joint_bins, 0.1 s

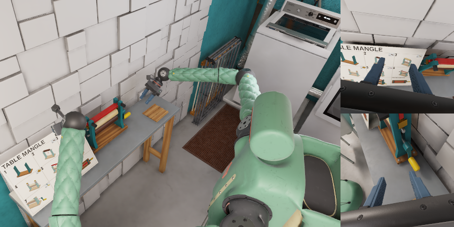R joints 29 81 -41 93 -58 53 -65, 724 -617 967, 38 59 -71, 84 -55 0, 50. L joints 69 25 -59 101 46 -77 -144, 903 -38 1176, 63 -33 -70, -46 -89 0, 53. Torso joints 752. Base. Camera 270 654 2090, 15 -73 -67, -94 -31 11

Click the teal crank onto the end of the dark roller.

123 141 126 137 138 116 131 117 128 128 128 128 128 128 128 122 128 128 128 128
